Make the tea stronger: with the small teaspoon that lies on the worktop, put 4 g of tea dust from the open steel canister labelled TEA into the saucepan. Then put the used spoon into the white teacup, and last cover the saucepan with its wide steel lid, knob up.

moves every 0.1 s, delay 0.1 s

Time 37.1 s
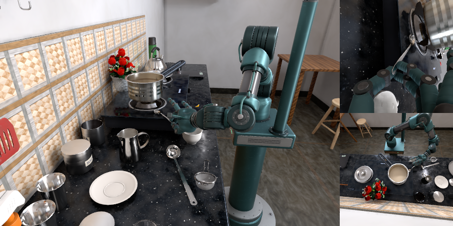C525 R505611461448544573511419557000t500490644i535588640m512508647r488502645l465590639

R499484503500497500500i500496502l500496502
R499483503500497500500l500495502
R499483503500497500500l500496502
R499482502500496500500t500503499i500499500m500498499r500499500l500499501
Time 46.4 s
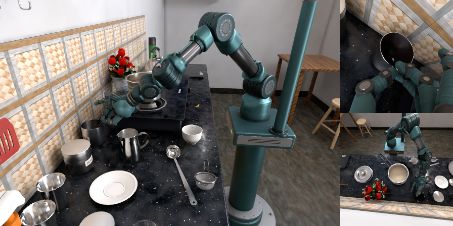C525 R433610462423563510471452583000t500494643i535577645m512505647r488502646l465578645

hold
hold
hold
hold
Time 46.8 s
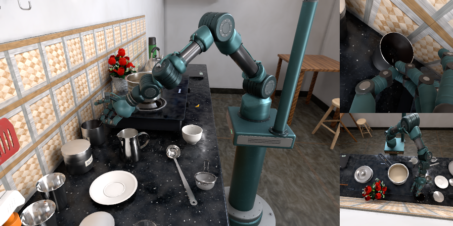C525 R433610462423563510471452583000t500494643i535577645m512505647r488501646l465578645

hold
Rt500505498m500496498r500496498
Rt500502499m500499499r500499499
Rt500499500m500501500r500501500
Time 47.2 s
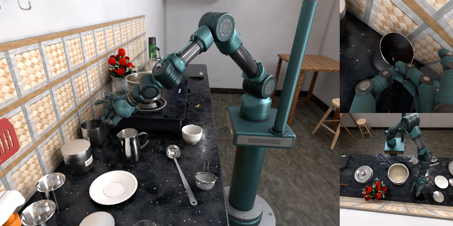C525 R433610462423563510471452583000t500494643i535577645m512506647r488502646l465578645

hold
Rt500499500
Rt500499500m500501500r500501500
Rt500497500m500503500r500503500
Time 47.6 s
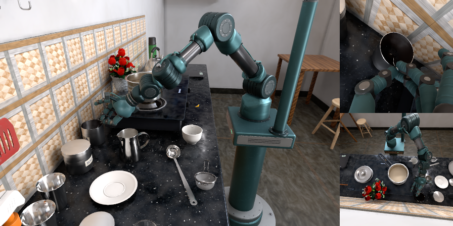C525 R433610462423563510471452583000t500493644i535577645m512507647r488503646l465578645

Rt500493500i500508496m500507499r500509500l500508496
Rt500490500i500515492m500508499r500511500l500516491
Ri500519488r500509500l500517490
Ri500513491m500503500l500515490
